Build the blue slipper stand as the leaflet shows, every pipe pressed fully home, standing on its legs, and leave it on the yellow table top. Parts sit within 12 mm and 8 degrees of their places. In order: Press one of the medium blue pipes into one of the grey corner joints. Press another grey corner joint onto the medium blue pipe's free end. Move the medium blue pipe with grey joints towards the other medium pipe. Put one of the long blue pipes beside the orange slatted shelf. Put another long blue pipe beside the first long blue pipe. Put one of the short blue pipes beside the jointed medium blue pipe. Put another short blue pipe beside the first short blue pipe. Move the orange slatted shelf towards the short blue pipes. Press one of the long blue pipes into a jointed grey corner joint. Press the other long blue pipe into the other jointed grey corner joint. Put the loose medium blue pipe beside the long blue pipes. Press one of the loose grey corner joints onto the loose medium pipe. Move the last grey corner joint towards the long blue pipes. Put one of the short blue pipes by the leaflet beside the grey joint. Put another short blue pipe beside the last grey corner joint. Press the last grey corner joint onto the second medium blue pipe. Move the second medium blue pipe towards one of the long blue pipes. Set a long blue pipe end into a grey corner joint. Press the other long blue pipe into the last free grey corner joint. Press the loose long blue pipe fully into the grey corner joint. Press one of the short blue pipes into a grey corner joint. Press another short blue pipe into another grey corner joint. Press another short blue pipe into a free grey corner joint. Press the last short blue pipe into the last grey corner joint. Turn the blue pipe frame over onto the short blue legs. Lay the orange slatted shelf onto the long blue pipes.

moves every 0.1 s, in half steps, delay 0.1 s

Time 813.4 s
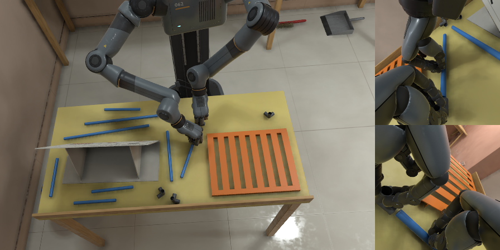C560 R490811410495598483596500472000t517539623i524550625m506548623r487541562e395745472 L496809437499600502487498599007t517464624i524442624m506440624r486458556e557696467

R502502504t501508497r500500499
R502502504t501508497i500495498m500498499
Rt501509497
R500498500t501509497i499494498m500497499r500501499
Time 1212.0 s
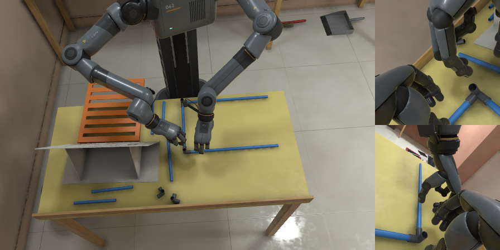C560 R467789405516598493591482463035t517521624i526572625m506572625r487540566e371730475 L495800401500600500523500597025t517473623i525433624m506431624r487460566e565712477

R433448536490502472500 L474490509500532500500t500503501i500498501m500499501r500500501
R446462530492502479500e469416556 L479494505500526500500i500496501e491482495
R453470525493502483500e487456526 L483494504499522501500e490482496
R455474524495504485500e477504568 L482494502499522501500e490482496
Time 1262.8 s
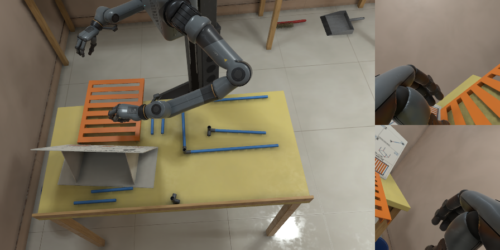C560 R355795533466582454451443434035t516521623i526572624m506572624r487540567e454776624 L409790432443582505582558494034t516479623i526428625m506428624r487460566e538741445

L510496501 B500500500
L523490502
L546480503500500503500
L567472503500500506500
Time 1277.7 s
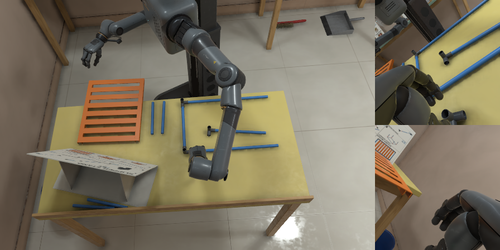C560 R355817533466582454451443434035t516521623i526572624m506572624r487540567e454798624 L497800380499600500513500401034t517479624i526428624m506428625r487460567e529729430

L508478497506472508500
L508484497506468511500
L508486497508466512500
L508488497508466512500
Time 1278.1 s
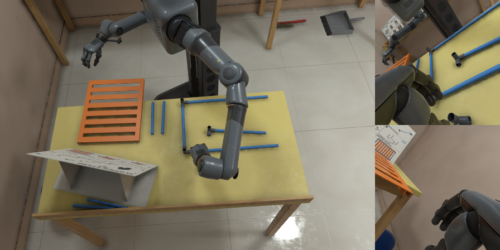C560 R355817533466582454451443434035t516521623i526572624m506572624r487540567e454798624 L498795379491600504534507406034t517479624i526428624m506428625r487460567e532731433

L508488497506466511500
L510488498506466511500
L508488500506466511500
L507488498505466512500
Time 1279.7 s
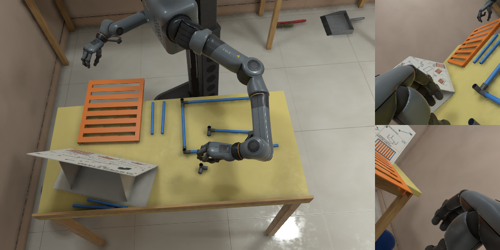C560 R355817533466582454451443434035t516521623i526572624m506572624r487540567e454798624 L504784377457590494589542482034t517479624i526428624m506428625r487460567e552754458

L508488500508466512500e511530542
L508488500506466511500e510526543
L507488498505466512500e507530544
L506488500505466512500e501538541
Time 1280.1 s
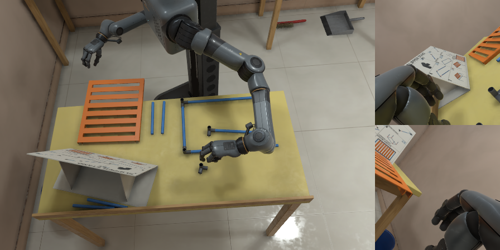C560 R355817533466582454451443434035t516521623i526572624m506572624r487540567e454798624 L506781376451586486586550507034t517479624i526428624m506428625r487460567e554760468

L507488498506466511500e501532544
L506488500505470510500e502520540
L506490500505474510500
L504494501503482508500
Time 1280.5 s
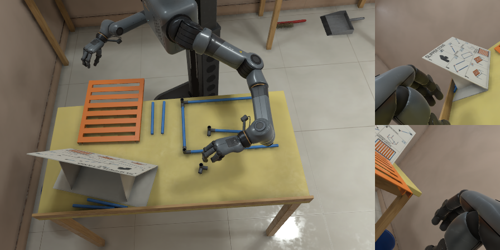C560 R355817533466582454451443434035t516521623i526572624m506572624r487540567e454798624 L507778376449583478578556529034t517479624i526428624m506428625r487460567e554765476

L503498500502490504500
L500498500
L500500500500498500500
L500500500
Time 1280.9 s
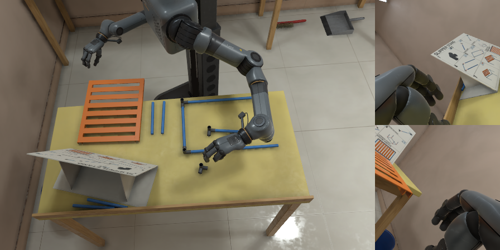C560 R355817533466582454451443434035t516521623i526572624m506572624r487540567e454798624 L507778376448582475574557535034t517479624i526428624m506428625r487460567e554766478

hold
hold
L498494496499500501500
L492484488495496506500e500500494
L486466474491492513500e500500492
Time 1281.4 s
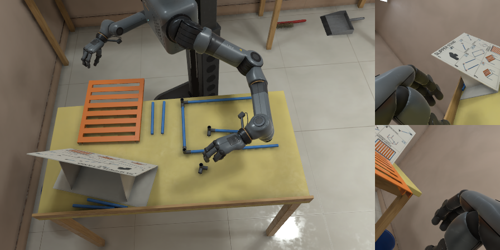C560 R355817533466582454451443434035t516521623i526572624m506572624r487540567e454798624 L507777375447581474573559536034t517479624i526428624m506428625r487460567e554766478

L482448460486488522500e496500486
L480434450482484527500e495500482
L481422440482480532500e493500478
L486412431482474538500e493502475
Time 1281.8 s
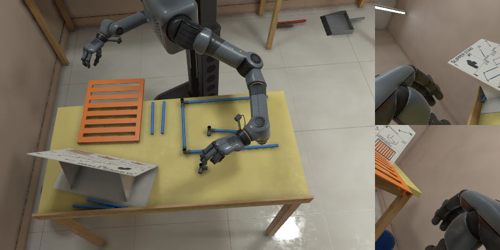C560 R355817533466582454451443434035t516521623i526572624m506572624r487540567e454798624 L503764365438568461558573535034t517479624i526428624m506428625r487460567e553766474

L494408422485468540500e490502472
L504414420493464544500e488502471
L512426417500462545500e488500471
L518444414511460545500e487500467
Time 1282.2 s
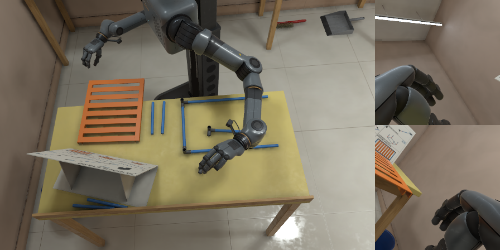C560 R355817533466582454451443434035t516521623i526572624m506572624r487540567e454798624 L503745348432544441524589539034t517479624i526428624m506428625r487460567e551765467

L518470417522462541500e484502467
L511496421533464538500e484500467
L500524431541470532500e484498467
L483548444550478526500e483498468
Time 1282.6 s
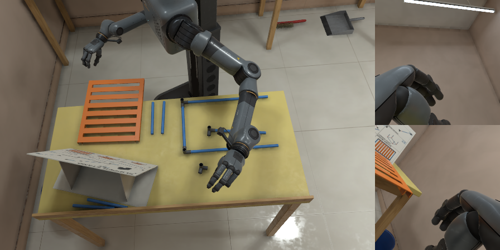C560 R355817533466582454451443434035t516521623i526572624m506572624r487540567e454798624 L506740330437537432486581557034t517479624i526428624m506428625r487460567e549763459

L467564459555484520500e481498470
L451574477557494514500e481498470
L443576495556502510500e484496473
L437572511553508504500e487492475
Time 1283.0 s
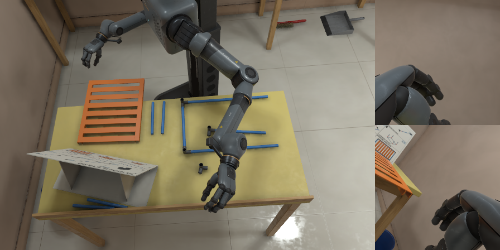C560 R355817533466582454451443434035t516521623i526572624m506572624r487540567e454798624 L498755323435553446471549582034t517479624i526428624m506428625r487460567e545762453

L435564522548512500500e489492479
L439550529540514501500e490490481
L451540528533512500500e494490486
L463528523525510499500e494492489
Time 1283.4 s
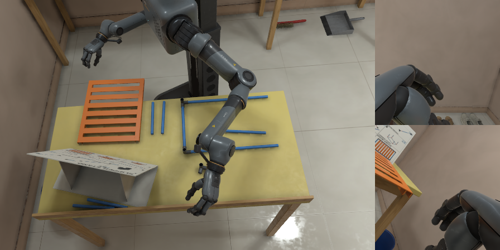C560 R355817533466582454451443434035t516521623i526572624m506572624r487540567e454798624 L484768329431566472479519596034t517479624i526428624m506428625r487460567e543761449

L476518518517508499500
L488508511
L497502503501502499500
hold
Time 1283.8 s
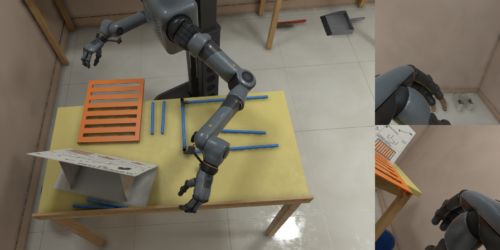C560 R355817533466582454451443434035t516521623i526572624m506572624r487540567e454798624 L479772332430569482483509598034t517479624i526428624m506428625r487460567e542760448

hold
hold
L499500504504502501500t500502500i500498500m500498500
L495502509507504504500
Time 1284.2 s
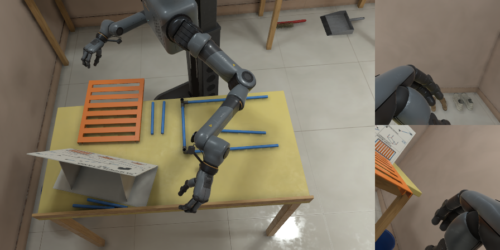C560 R355817533466582454451443434035t516521623i526572624m506572624r487540567e454798624 L480772333430569483484508598035t517479624i526427624m506427625r487460567e542760448

L491504516513508504500
L486504525517512505500
L483506531524516506500
L481508537529518507500
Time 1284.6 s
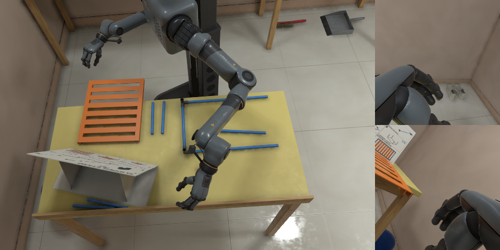C560 R355817533466582454451443434035t516521623i526572624m506572624r487540567e454798624 L477773338427568498493495600038t517480624i526426625m506426625r487460567e542758447

L478508537529518507500
L478508537527518508500
L475508537527518508500
L471510536527518506500
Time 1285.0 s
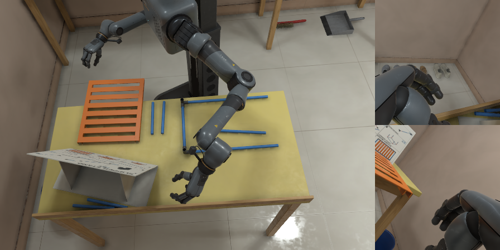C560 R355817533466582454451443434035t516521623i526572624m506572624r487540567e454798624 L472775347424561522507474596038t517480624i526426625m506426625r487460567e541758445

L461514535523516504500
L454516534520512502500e492494491
L448516534517512502500e491492486
L449518533516510501500
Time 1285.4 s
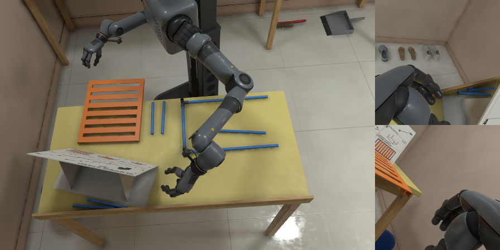C560 R355817533466582454451443434035t516521623i526572624m506572624r487540567e454798624 L462778355426555539517460590038t517480624i526426625m506426625r487460567e538757442

L452518530516508501500
L459514525513508501500
L470510519507506501500
L482506511504504501500
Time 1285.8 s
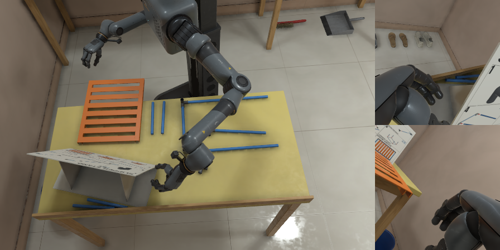C560 R355817533466582454451443434035t516521623i526572624m506572624r487540567e454798624 L453781361428551547522452585038t517480624i526426625m506426625r487460567e536757440

L492502506503502500500
hold
hold
hold
L496502502t500499500m500501500
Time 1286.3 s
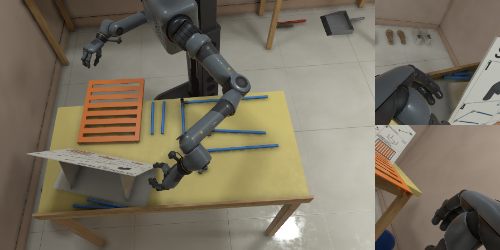C560 R355817533466582454451443434035t516521623i526572624m506572624r487540567e454798624 L452781362428550549523451584038t517480624i526426625m506426625r487460567e535757439

L493504505t500494499i500502500m500503499r500500499
L486508509t500497500m500502500r500499500
L481514515t500497500i500501500
L477516517t501493499i500504499m500504499r500500498
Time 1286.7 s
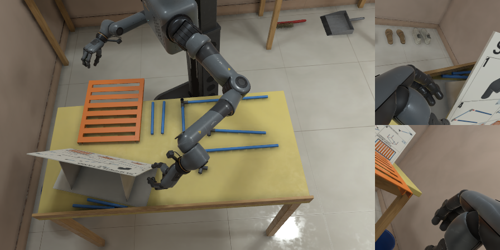C560 R355817533466582454451443434035t516521623i526572624m506572624r487540567e454798624 L449783364428550549523451584033t517477623i526428624m506428625r487459567e536758440

L477516517t500499500i500501500m500501500r500501500
L477516517t500495499i500503500m500503499r500500499
L477516517t499504501i500500501m500499501r500500501
L477514517
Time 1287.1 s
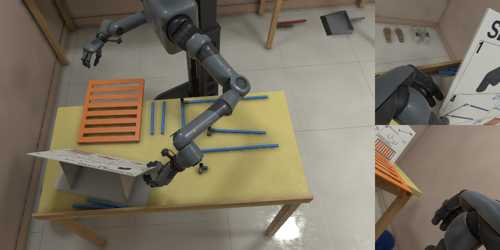C560 R355817533466582454451443434035t516521623i526572624m506572624r487540567e454798624 L445787367428550549523451584026t517473623i526430624m506430624r487460566e536759441

L478514515t500504501r500500501
L485512511
L491506508
hold
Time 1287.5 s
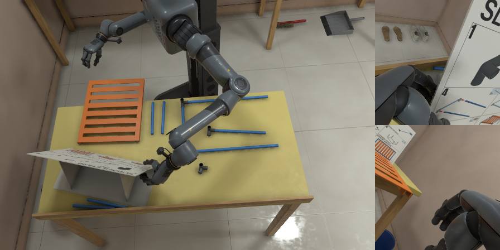C560 R355817533466582454451443434035t516521623i526572624m506572624r487540567e454798624 L441789370428550549523451584031t517477624i526430625m506429625r487460566e536760441

L499500501
hold
L500500500t500494500i499506500m500506500
hold
Lt500494500i499506500m500506500
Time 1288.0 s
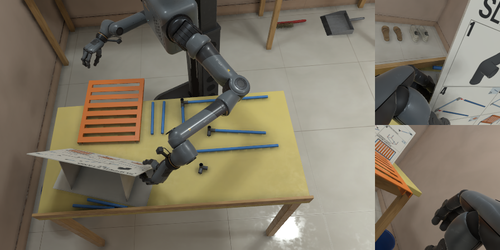C560 R355817533466582454451443434035t516521623i526572624m506572624r487540567e454798624 L441789370428550549523451584023t517473624i525434625m506434625r487460567e536760441

Lt500495500i499507500m500506500
Lt500495500i499506500m500506500
Lt500495500i499507500m500506500
Lt500495500i499507500m500506500
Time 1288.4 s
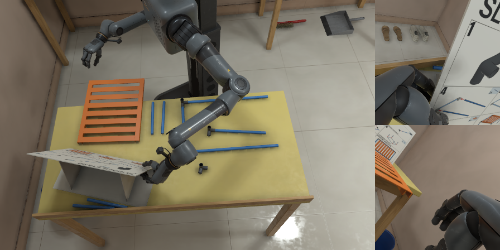C560 R355817533466582454451443434035t516521623i526572624m506572624r487540567e454798624 L441789370428550549523451584010t517467624i525441625m506441625r487460567e536760441

Lt500495500i499507500m500506500
Lt500495499i499506499m500506499
Lt500494500
Lt500494498i500505498
Lt501488496i499508497m500504497r500500497
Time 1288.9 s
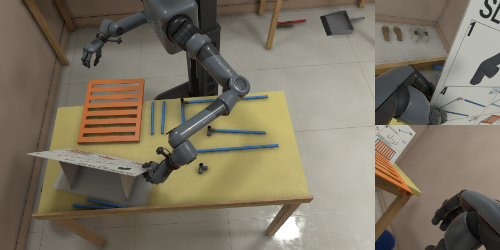C560 R355817533466582454451443434035t516521623i526572624m506572624r487540567e454798624 L441789370428550549523451584000t517463624i524447625m506447625r487460567e536760441

Lt502484493i499510496m500507496
Lr500500497
Lt502484494i499511496m500507497r500500497
Lr500500497
Lr500500497
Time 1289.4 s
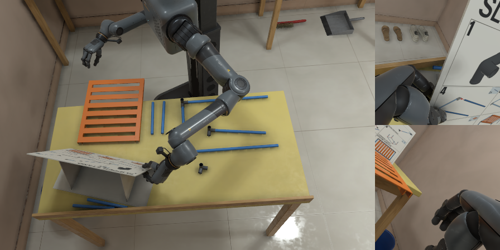C560 R355817533466582454451443434035t516521623i526572624m506572624r487540567e454798624 L441789370428550549523451584000t517462623i524448625m506447624r487460562e536760441

hold
Lr500499497
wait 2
L502500504r500499498
L502500510500498500500
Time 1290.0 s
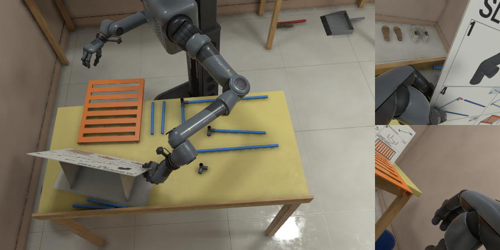C560 R355817533466582454451443434035t516521623i526572624m506572624r487540567e454798624 L441789370428550549523451584000t517462623i524448625m506448624r487458558e536760441

L502500515500494500500
L504498522500492500500e521496519
L506498529500492500500e525494523
L506498532500492500500
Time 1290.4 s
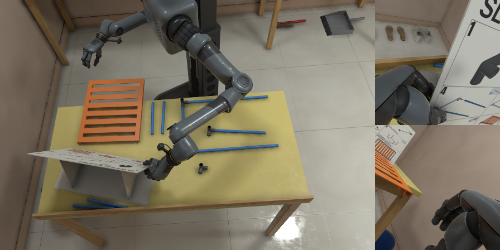C560 R355817533466582454451443434035t516521623i526572624m506572624r487540567e454798624 L442789374426550545518451585000t516462623i524448625m506448624r487458556e540759445

L505498534500490500500
L505498534500490500500
L505498534500492500500
L503498532501492501500
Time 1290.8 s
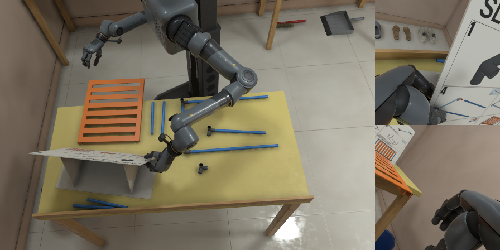C560 R355817533466582454451443434035t516521623i526572624m506572624r487540567e454798624 L443789382423550539512451586000t516462623i524448625m506448624r487458556e545760451

L502500534501490501500
L502500534500490500500
L502500534500490500500
L502498534500492500500
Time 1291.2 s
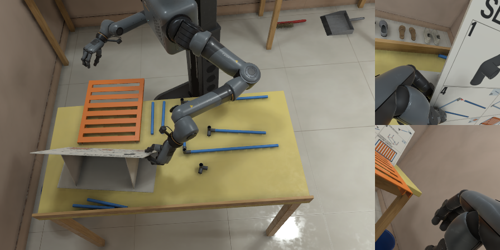C560 R355817533466582454451443434035t516521623i526572624m506572624r487540567e454798624 L443789388420550533505451587000t516462623i524448625m506448624r487458556e549760458

L500500530500492500500
L500500527500492500500
L500500518
L501500511500498500500e506496508
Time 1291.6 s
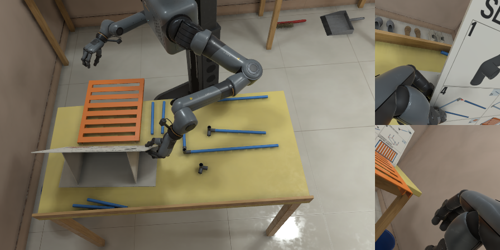C560 R355817533466582454451443434035t516521623i526572624m506572624r487540567e454798624 L443789394418550529501451587000t516462623i524448625m506448624r487458556e551761462

Le503494503
hold
hold
Lt504483494m500506497r500499500
Lt503488496i499508497m500504498
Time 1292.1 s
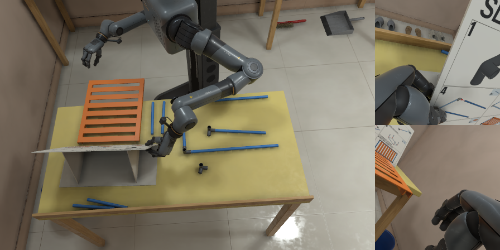C560 R355817533466582454451443434035t516521623i526572624m506572624r487540567e454798624 L443789394418550529500451587000t517463624i524448625m506447624r486457557e552760463

Lt501496499i500503499m500502499r500500501
L499498501t499500500i500499500m500499500r500501500
Lt500501500i500499500m500499500
Lt500502500i500498500m500498500
Lt500502500i500498500m500498500
Lt500505500i501493500m500494500r500500502
Lt500510500i501489499m500489500r500501505
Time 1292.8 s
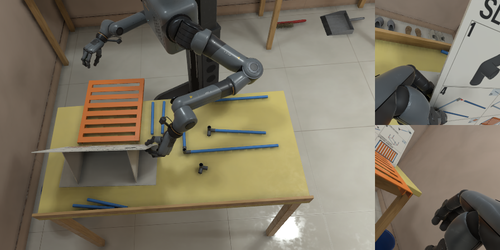C560 R355817533466582454451443434035t516521623i526572624m506572624r487540567e454798624 L443789395418550529500451587004t516465624i524445625m506445625r487458556e552760463

Lt500513500i501486500m500486500r500500506
Lt500508500i501489500r500501506
Lr500501505
Lr500501504
